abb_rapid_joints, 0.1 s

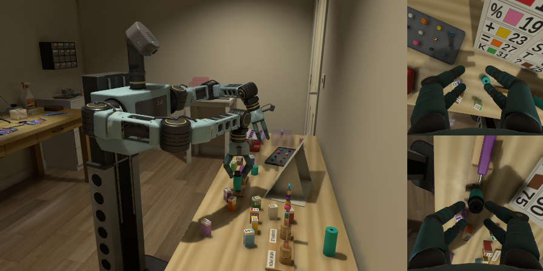R joints 84 -3 -88 75 -96 90 -128, 433 102 97, -1 0 -100, 90 43 0, 32, tips 19 -24 131, 19 24 131, -19 24 131, -19 -24 131. L joints 73 88 -65 123 -104 85 -33, 444 386 172, 32 13 -94, 37 -93 0, 34, tips 19 25 131, 19 -25 131, -19 -25 131, -19 25 131. Torso joints 656. Base. Camera 826 -926 575, -45 85 -28, 89 46 -1
T_ROB_R: MoveAbsJ [84.5,-3.3,-88.2,74.7,-95.7,90.2,-127.7], vmax, fine, tool0;
T_ROB_R: g_MoveTo 32.1;
T_ROB_R: Set_thumb [18.8,-24.0,131.0];
T_ROB_R: Set_index [18.6,24.3,131.0];
T_ROB_R: Set_middle [-18.6,23.8,131.1];
T_ROB_R: Set_ring [-18.6,-23.9,130.7];
T_ROB_L: MoveAbsJ [72.5,87.7,-65.3,123.5,-104.0,85.5,-32.6], vmax, fine, tool0;
T_ROB_L: g_MoveTo 33.9;
T_ROB_L: Set_thumb [19.0,25.2,130.7];
T_ROB_L: Set_index [18.6,-24.9,131.2];
T_ROB_L: Set_middle [-18.6,-25.0,130.7];
T_ROB_L: Set_ring [-18.6,24.7,131.3];
Set_torso [655.6];
Set_base [0.0,0.0,0.0];

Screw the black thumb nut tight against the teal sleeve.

T_ROB_R: MoveAbsJ [85.2,-4.4,-88.8,72.4,-95.0,89.5,-153.4], vmax, fine, tool0;
T_ROB_R: g_MoveTo 32.2;
T_ROB_R: Set_thumb [18.8,-23.6,131.7];
T_ROB_R: Set_index [18.6,24.2,131.0];
T_ROB_R: Set_middle [-18.6,23.2,130.3];
T_ROB_R: Set_ring [-18.6,-24.2,130.7];
T_ROB_L: Set_thumb [19.0,25.1,130.8];
T_ROB_L: Set_index [18.6,-25.2,131.0];
T_ROB_L: Set_middle [-18.6,-25.1,130.6];
T_ROB_L: Set_ring [-18.6,24.6,131.4];
Set_base [-0.1,0.0,0.0];
